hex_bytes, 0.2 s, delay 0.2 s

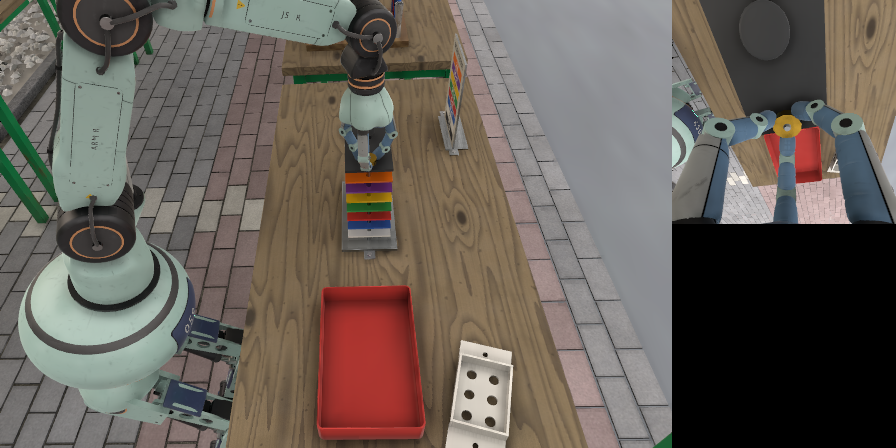R 27 583 703, 0 100 0, 75 0 -66, 23, tips 0 -17 146, 23 4 147, -13 12 145. Base. Camera 823, -4 73 68, 100 5 0

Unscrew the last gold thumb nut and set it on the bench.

7FD8047FD7FA7F82D0F0D80080080080580580C800800800800800800
